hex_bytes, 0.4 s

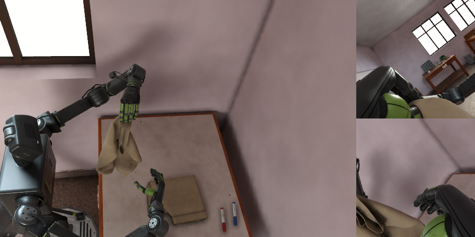R 12 1198 645, -69 17 70, 71 0 70, 72, tips 15 3 124, 21 91 126, 4 91 125, -12 92 122, -28 93 108. L -97 1047 835, -7 76 -65, 7 65 76, 0, tips 17 -37 126, 22 -53 127, 4 -51 126, -12 -47 122, -28 -49 109. Base. Camera 1673, 10 77 63, 99 -13 0

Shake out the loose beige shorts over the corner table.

8008008008008008003E5800800800800800800800800800800800800800800800802805800800800800FFF800800800800800800800800800800800800800800800800800800
